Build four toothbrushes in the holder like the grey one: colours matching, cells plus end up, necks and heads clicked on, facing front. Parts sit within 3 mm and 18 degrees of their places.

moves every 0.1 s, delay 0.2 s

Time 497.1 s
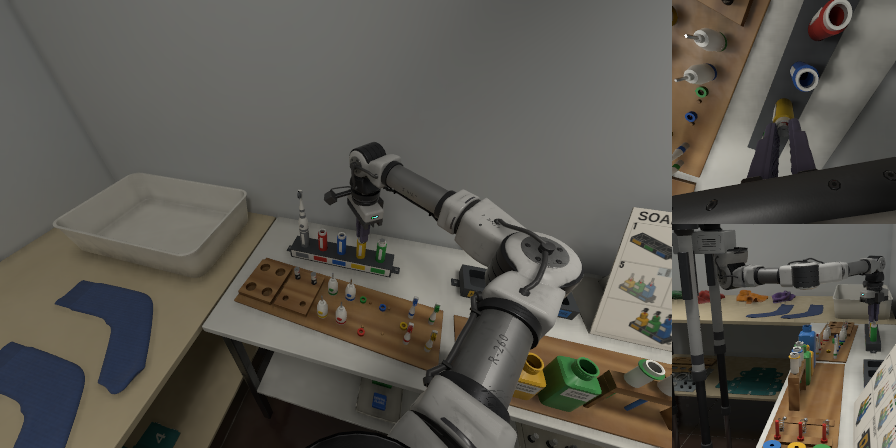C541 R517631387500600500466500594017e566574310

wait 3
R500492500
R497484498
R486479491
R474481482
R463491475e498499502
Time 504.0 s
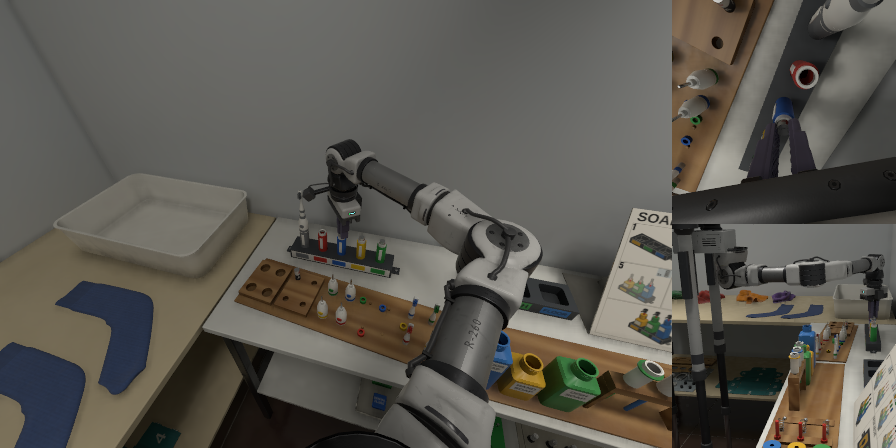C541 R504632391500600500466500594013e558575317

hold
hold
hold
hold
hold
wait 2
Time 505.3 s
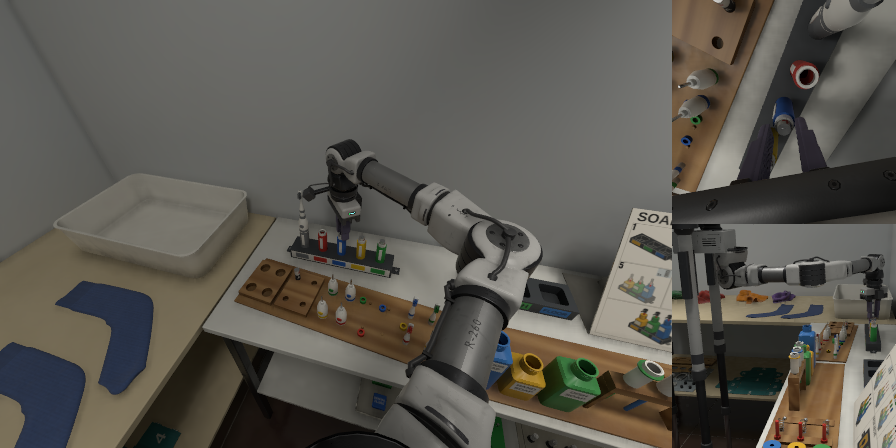C541 R504629391500600500466500594026e558574317

R469490469
R462502467
R460518471
R462529477
R465532483
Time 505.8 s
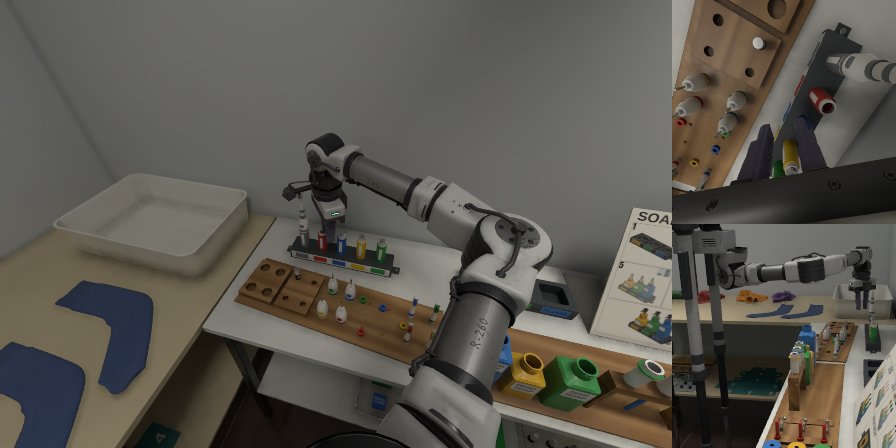C541 R490625378500600501466500594026e558572317

R469528487
R477520492
R487513495
R494506498
hold
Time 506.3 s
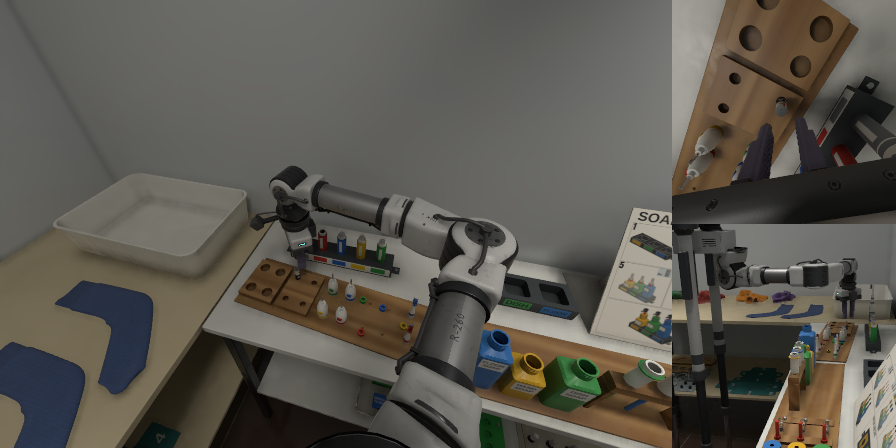C541 R475638371501600500466500594026e552578321

hold
hold
R500505500
R500511499
R500512499
R500509500
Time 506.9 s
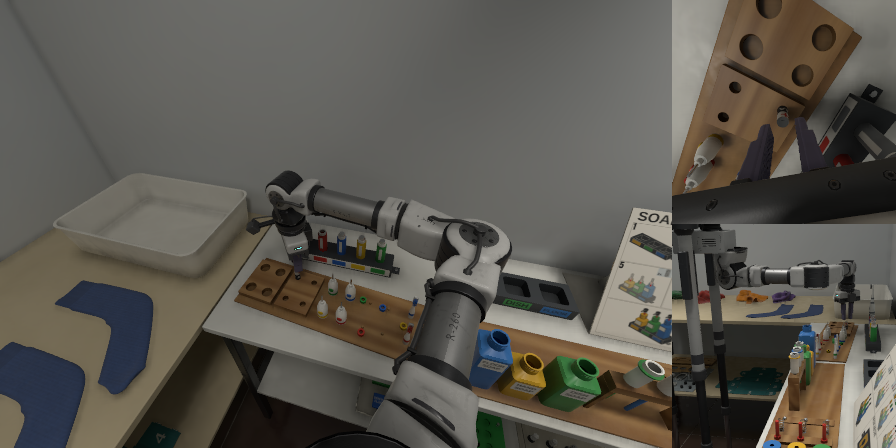C541 R474642371500600500466500594026e552579322

R500505500
hold
hold
R500500500500500500475
hold
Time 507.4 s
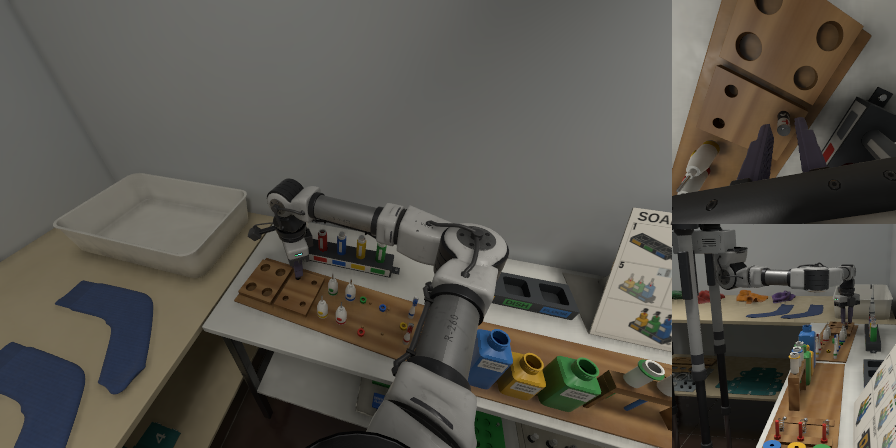C541 R474644370500600500466500594026e552580322

hold
hold
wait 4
R500493501
R500483501
R500468500
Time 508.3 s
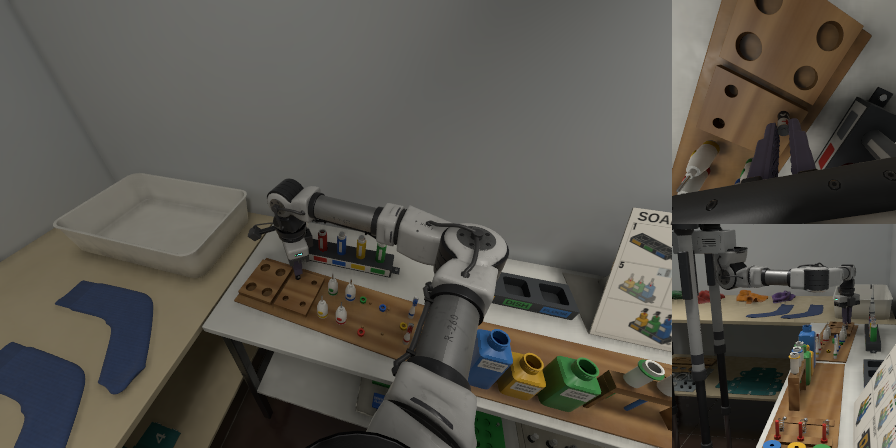C541 R474644370500600500466500594013e552580322

R500458500
R501455501e499481499
R503459505
R509464514
R515470524
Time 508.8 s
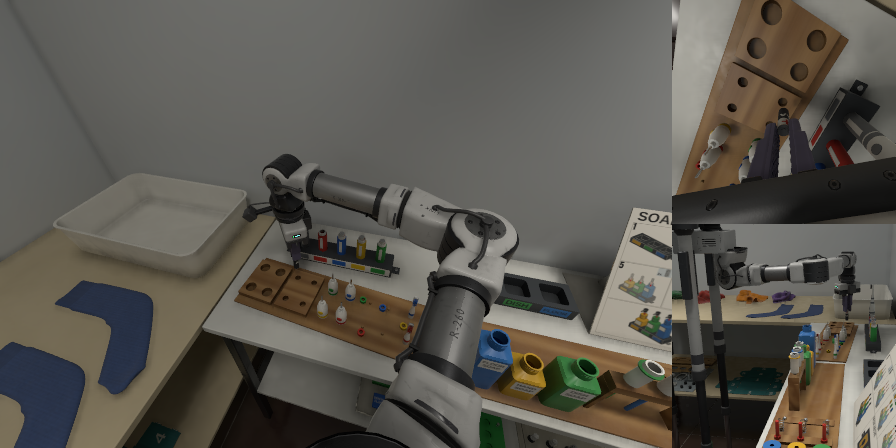C541 R475626371500600500466500594013e551571321

R522479534
R526489539
R526497539
R522503534
R516506524
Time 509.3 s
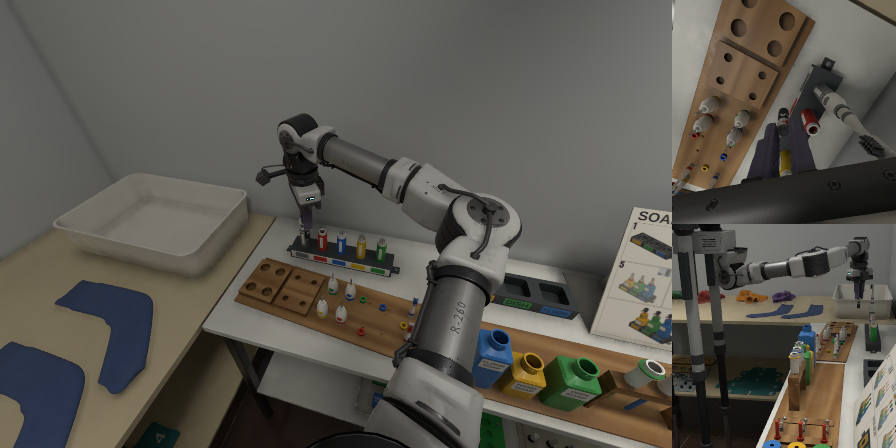C541 R484614386500600499466501594013e548567322

R509507514
R504504506
R501501502501500500500
hold
hold
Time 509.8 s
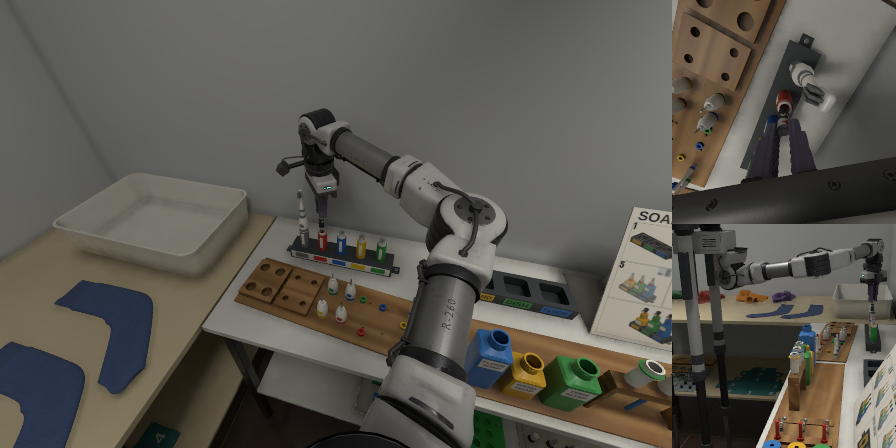C541 R490617395500600499466501594013e547568323

R501505500
R501511500
R501515500
R500516500
R500516500
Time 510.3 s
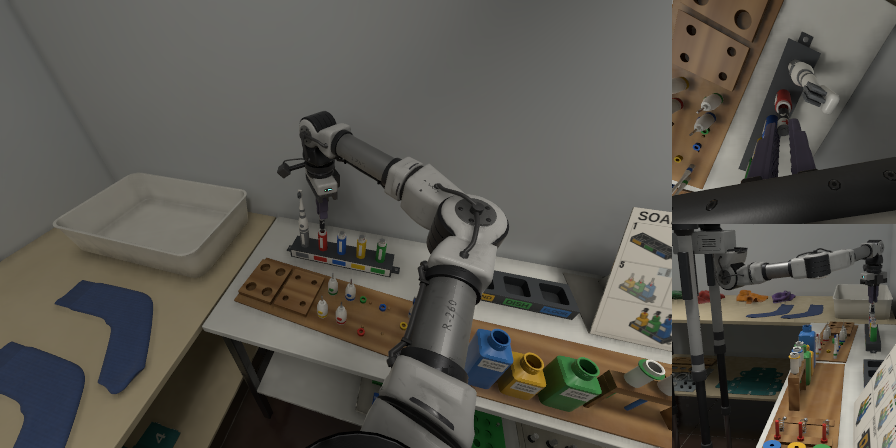C541 R491619395500600500466500594013e547570323

R500516500
R500516500
R500516500
R500513500
R500510500
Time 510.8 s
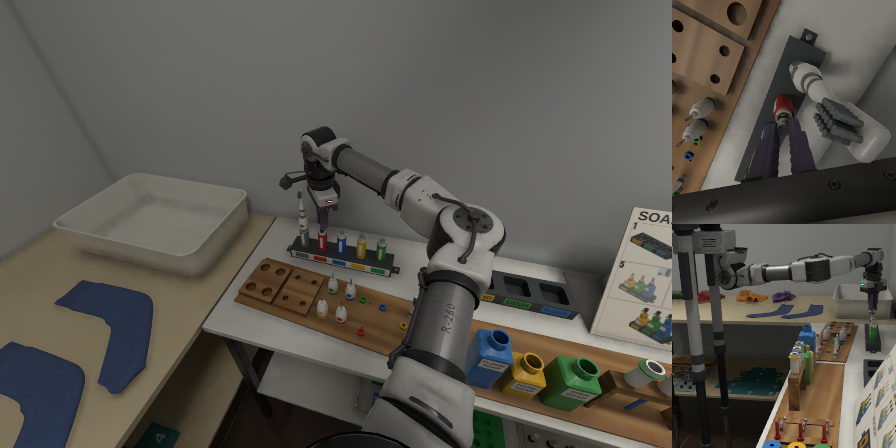C541 R491629395500600500466500594013e548574323

R500506500
hold
hold
R500500500500500500513
hold
hold
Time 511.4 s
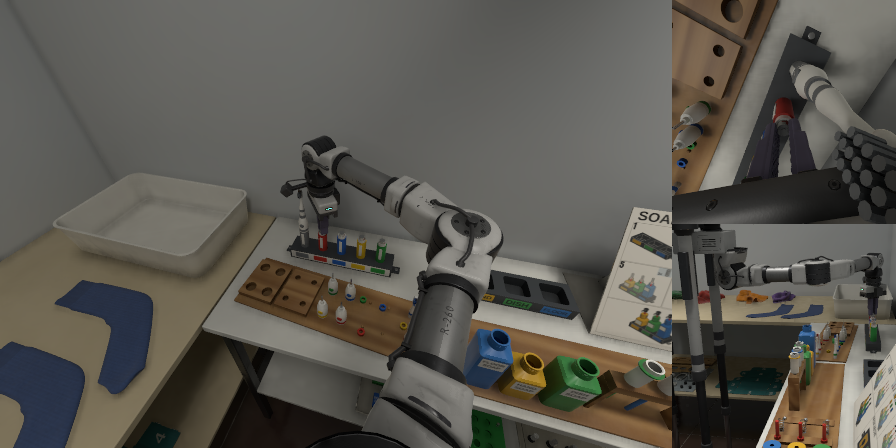C541 R491631395500600500466500594013e548575323

hold
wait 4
R500493500
R501486498500500500497
R506481489
R512481477
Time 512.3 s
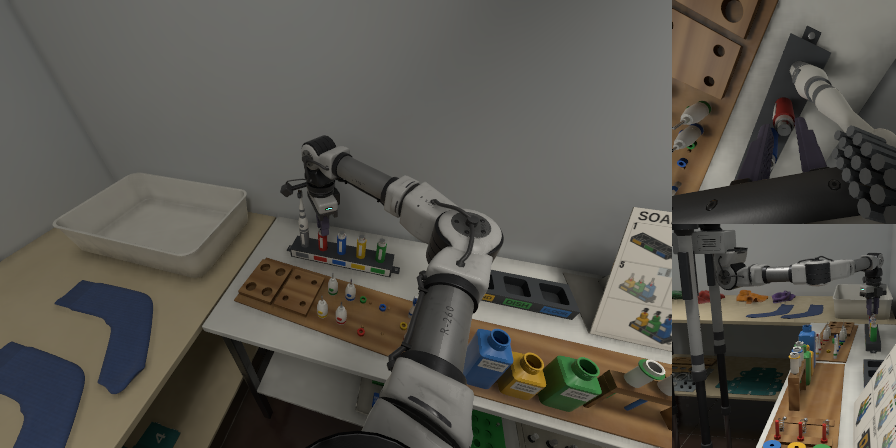C541 R491629395500600500466500594026e548574323

R516488464500502500500
R516498455499504500500
R512512452499505500500e533509475
R507521454499505500500
R502523460499504500500
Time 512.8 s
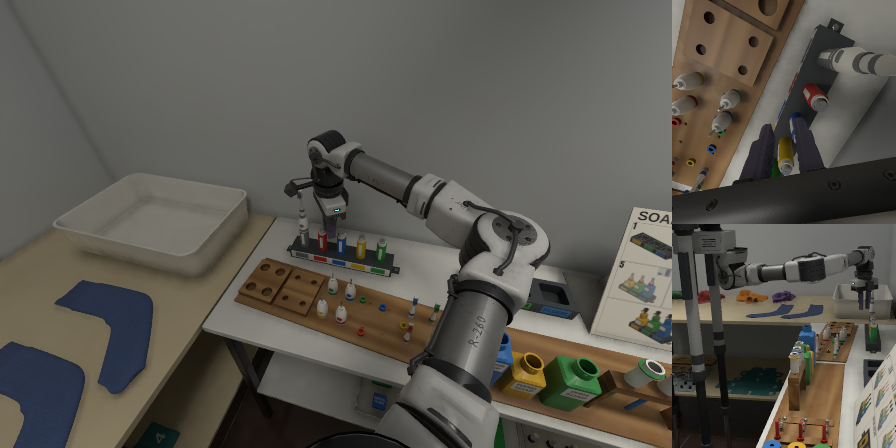C541 R497624379500600501470499595023e563572313

R500520466
R499515476
R499510486
R499505494499500501500
hold
